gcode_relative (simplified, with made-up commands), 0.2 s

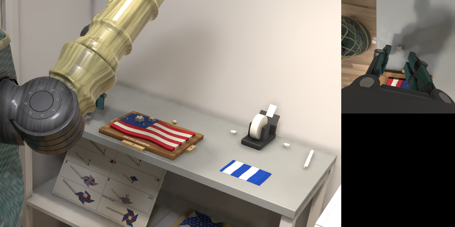R 718 -142 58, 0 0 -100, 85 -52 0, 45. Camera -892 -555 782, 91 8 -40, 13 -99 10

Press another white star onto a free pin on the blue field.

G91 G1 X0.1 Y-0.3 Z-1.1
